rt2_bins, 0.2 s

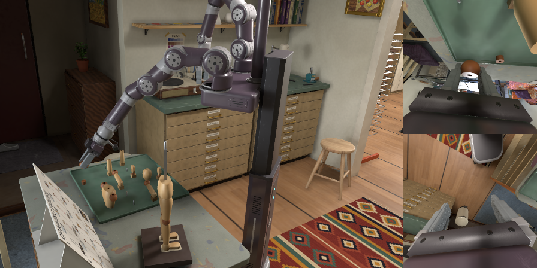R 306 -277 358, 0 0 -100, 0 100 0, 94. L 609 376 68, 44 42 -79, -70 72 0, 40. Base. Camera -376 1427 799, 34 -86 -39, -92 -38 4

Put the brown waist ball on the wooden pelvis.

0 128 128 128 128 128 128 0 128 129 130 128 128 128 161 128 128 128
